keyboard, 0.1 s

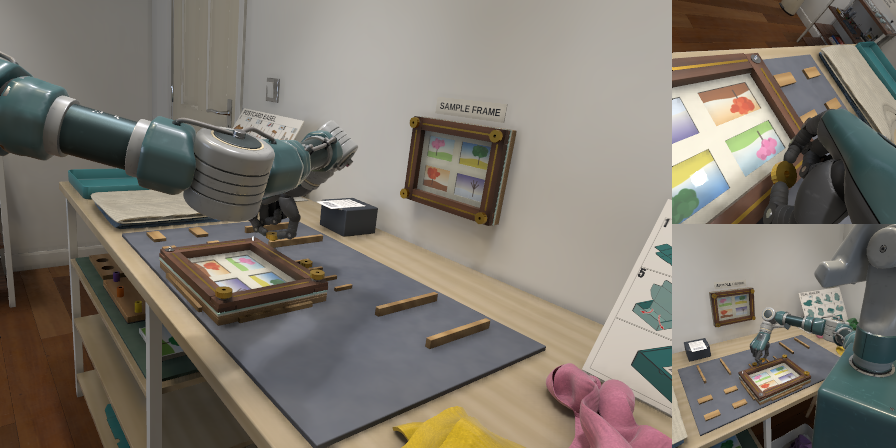R -96 305 929, 0 100 1, -92 0 40, 12, tips 18 28 106, 18 64 108, 6 44 66, -10 42 59, -21 40 53. Base. Camera 1188, 3 27 96, 100 -10 0

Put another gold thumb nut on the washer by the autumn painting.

> a22 f1 s1 q5 x12
